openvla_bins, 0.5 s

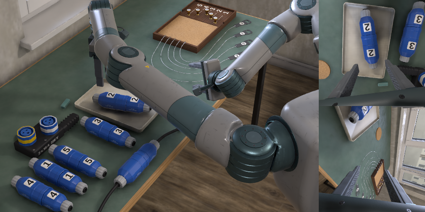R 123 -105 1832, -34 -14 93, -18 -96 -21, 66. L -194 -106 1874, -2 77 63, -27 61 -75, 73. Camera 1229, 0 -78 -63

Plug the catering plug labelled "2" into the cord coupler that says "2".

done
